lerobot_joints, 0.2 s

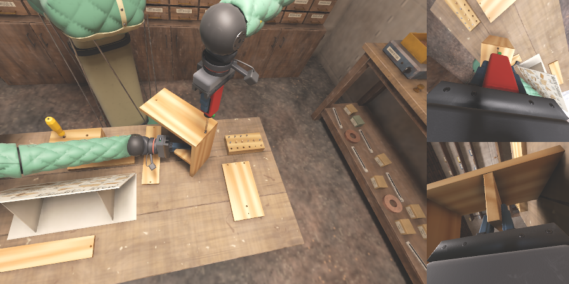R joints 52 38 -107 107 -81 -39 44, 613 54 118, 59 81 0, 0 1 -100, 16. L joints 101 39 -103 117 96 -82 -87, 663 86 433, -1 1 -100, 28 -96 -2, 42. Torso joints 890. Base. Camera 950 -182 868, -35 39 -85, 58 80 13
{"right_j1.pos": 52.4, "right_j2.pos": 38.2, "right_j3.pos": -107.5, "right_j4.pos": 107.3, "right_j5.pos": -81.3, "right_j6.pos": -39.1, "right_j7.pos": 43.7, "right_grip.pos": 14, "left_j1.pos": 101.2, "left_j2.pos": 39.0, "left_j3.pos": -102.6, "left_j4.pos": 116.9, "left_j5.pos": 95.6, "left_j6.pos": -82.0, "left_j7.pos": -87.5, "left_grip.pos": 38, "t1.pos": 890.0, "forward.pos": 0.0, "left.pos": 0.0, "turn_left.pos": 0.0}

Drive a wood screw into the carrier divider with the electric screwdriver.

{"right_j1.pos": 52.3, "right_j2.pos": 38.4, "right_j3.pos": -107.4, "right_j4.pos": 107.2, "right_j5.pos": -81.3, "right_j6.pos": -39.1, "right_j7.pos": 44.5, "right_grip.pos": 0, "left_j1.pos": 100.3, "left_j2.pos": 39.2, "left_j3.pos": -103.1, "left_j4.pos": 117.1, "left_j5.pos": 94.4, "left_j6.pos": -80.8, "left_j7.pos": -88.0, "left_grip.pos": 29, "t1.pos": 888.7, "forward.pos": 0.0, "left.pos": 0.0, "turn_left.pos": 0.0}
